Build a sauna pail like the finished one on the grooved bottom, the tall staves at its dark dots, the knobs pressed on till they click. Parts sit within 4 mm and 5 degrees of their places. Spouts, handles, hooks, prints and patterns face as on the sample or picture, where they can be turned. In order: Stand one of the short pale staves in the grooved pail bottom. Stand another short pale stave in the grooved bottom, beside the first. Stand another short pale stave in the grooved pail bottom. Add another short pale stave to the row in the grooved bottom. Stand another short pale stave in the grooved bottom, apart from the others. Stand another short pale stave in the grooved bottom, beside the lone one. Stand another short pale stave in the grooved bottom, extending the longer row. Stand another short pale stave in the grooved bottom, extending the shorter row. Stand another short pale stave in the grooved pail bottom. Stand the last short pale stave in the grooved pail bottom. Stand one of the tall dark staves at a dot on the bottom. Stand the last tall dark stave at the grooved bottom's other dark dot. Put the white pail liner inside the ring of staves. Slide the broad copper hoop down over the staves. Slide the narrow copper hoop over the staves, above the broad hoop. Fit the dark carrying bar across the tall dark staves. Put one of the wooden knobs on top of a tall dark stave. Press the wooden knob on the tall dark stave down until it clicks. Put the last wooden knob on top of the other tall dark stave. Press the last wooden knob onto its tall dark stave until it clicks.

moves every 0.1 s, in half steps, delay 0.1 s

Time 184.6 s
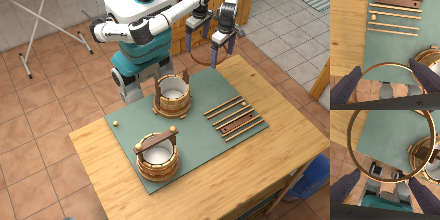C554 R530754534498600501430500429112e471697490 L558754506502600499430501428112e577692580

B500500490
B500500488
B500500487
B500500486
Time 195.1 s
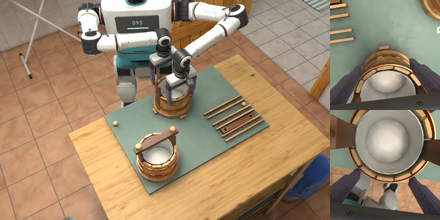C554 R490785507499600501414499449113e417712493 L510784473500600500414500449113e569702518

R514512473 L484520526
R514514473491500495500 L482524526
R514518473 L482528526513500507500
R512518472 L482528526
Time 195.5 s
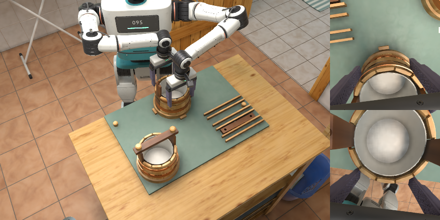C554 R491788507498600500414499449113e418713493 L510787473499600499414499449113e569704517

R512516472494500494500 L482526526
R512514472 L482524526
R514516473 L482524526
L482522526
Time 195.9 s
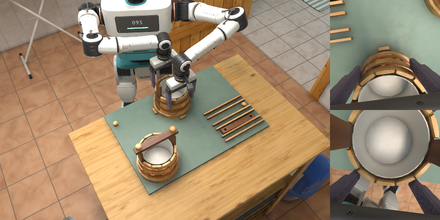C554 R490790507499600501414499449114e418715493 L510790473500600501414500449114e569705516

hold
hold
R508508484498500495500 L489514517505500504500
R503502491499500497500 L494508511500500500500
R501500498499500497500 L498506506
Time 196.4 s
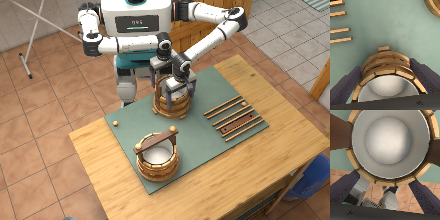C554 R490791507499600501414499449114e418715493 L510790473500600500414500449114e569705516

R499498504497500497508 L500502500504500501508
R495496507 L503500497
R494492511 L505496491
R495486507 L505486493499500502500
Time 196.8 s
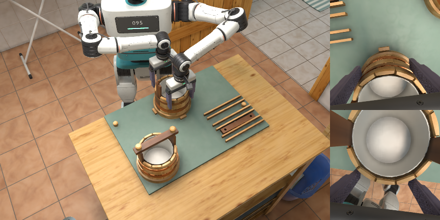C554 R490790508500600500414500449120e417715493 L510790473501600500414501449112e569705516

R499476502 L501476496
R500454500 L500454500
R500432500 L500432500e495468513
R500414500 L500412500
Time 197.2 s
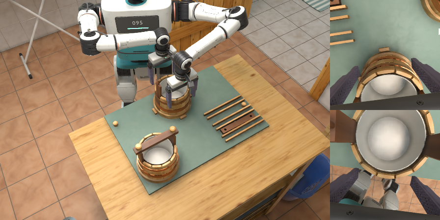C554 R489786508500600500414500449122e416711493 L511786472500600500414500449122e569703518

R500402500 L500400500
R500408500 L500408500
R500424500 L500426500
R500448500 L500450500
